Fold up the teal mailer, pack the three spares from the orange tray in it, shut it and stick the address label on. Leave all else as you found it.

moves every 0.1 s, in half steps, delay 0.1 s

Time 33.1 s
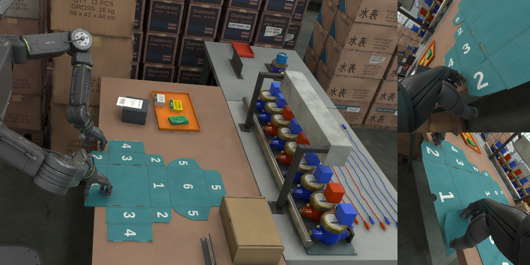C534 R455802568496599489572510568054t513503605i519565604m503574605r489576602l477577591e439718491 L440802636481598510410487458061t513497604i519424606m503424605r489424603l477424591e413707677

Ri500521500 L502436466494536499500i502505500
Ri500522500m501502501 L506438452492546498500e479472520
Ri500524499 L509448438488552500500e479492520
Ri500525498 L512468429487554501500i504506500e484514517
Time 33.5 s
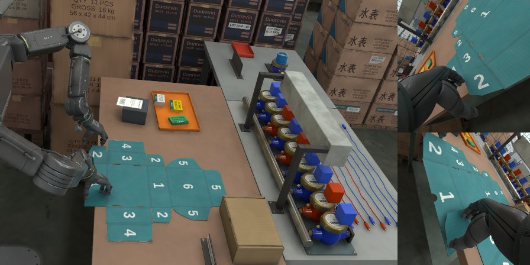C534 R454802568496599490572510568055t513503605i518566605m503575605r489576602l477577591e438718491 L441792632484598511405487472061t513497604i514423605m503424605r489424603l477424591e410701680

Ri500526497m501501500 L517490421485556502500i506507500e492536510
Ri501526497 L521516419486556504500i508506501
Ri502527496m501500500 L522540418488558507500
Rm500499500 L522570430492556510500i509505502
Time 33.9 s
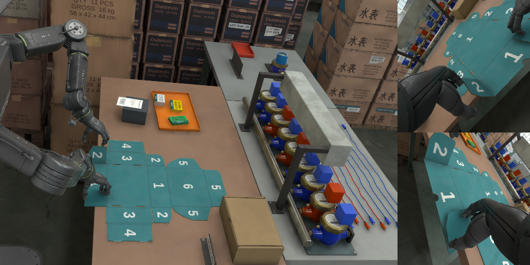C534 R453802568496599490572510568057t513503605i517569605m504577606r489576602l477577591e438718491 L443785622490599509401490499060t513497604i512425604m502424605r489424603l477424591e409703682

Ri502526495 L523590446497554511500i506505502e525560473
L525592468498554508500i503506501
R506504506498500501500i500527495 L503474520499486498500i502501501e491484512 B500500500
Ri500529494 Li500499500e484460519
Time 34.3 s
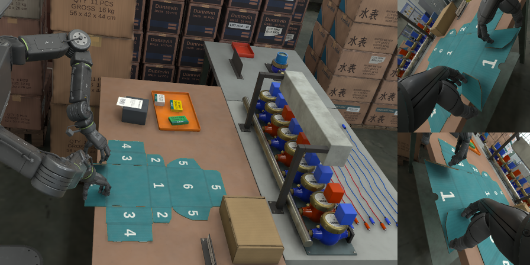C534 R454802567496599491572509569057t513503605i518569606m504576606r489576602l477577591e438718490 L446796611489599510405487528058t513497604i522430606m503424605r489424603l477424591e413711677

Ri500529493 Li499497500
Ri500507496 Li498497500
Ri500500498m499501500 Li498496500
Ri500489503
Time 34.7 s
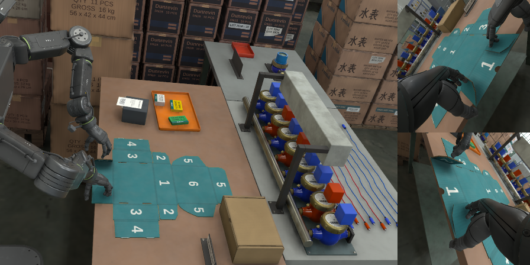C534 R455803568496599491572509569070t513503605i518597601m504575605r489576602l477577591e438719490 L446790615490599508402488516059t513497604i522428606m503424605r489424603l477424591e411706680

Ri500482504 Li498497499
Ri500481504 Li498497499
Ri500484502 Li498497499
Ri500488501 Li498498500
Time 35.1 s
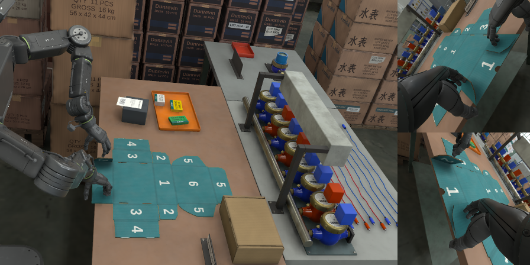C534 R454802568496599490572510569064t513503605i518582604m503576605r489576602l477577591e438718490 L446790615490599508402488516060t513497604i519425605m503424605r489424603l477424591e411706680

Ri500492500 L499510498500506500500i498499500
L502532496501520502500e498526501
Ri500499500 L509554495500534504500e498540501
Ri500501501 L518568496500544504500i500501500e501544497
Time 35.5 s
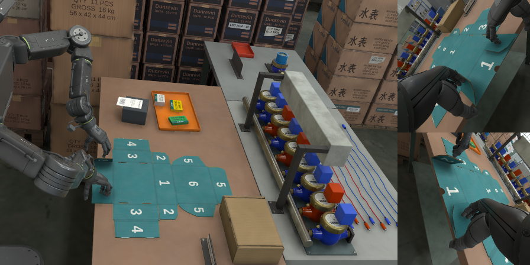C534 R454802567496599490572510569058t513503605i518570605m503576605r489576602l477577591e438718490 L446791615490599508402488519061t513497604i517423605m503424605r489424603l477424591e411707679

Ri500502501 L520566497499542503500e501544494
Ri500503500 L515550498i501501500e498542497
Ri500504500 L506534499
Ri500505500
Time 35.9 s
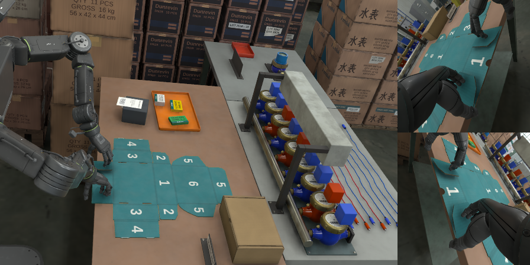C534 R454802567496599490572510569057t513503605i518570606m503576605r489576602l477577591e438718490 L449801614489599511409486539061t513497604i517425605m503424605r489424603l477424591e411713679

Ri500505500 L498512501500502500500
Ri500505500 Li501497501
Ri500505499
Li502496501
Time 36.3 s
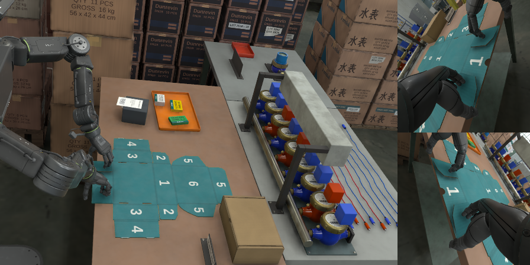C534 R454802567496599490572510569059t513503605i517573606m503576605r489576602l477577591e438718490 L449802614491599510410488541060t513497604i517427605m503424605r489424603l477424591e410715680

Ri501505499
R500482500 L496492500i502495500
R499442503 L496452500i502494499
R504406502500502500500 L500412500i502494499
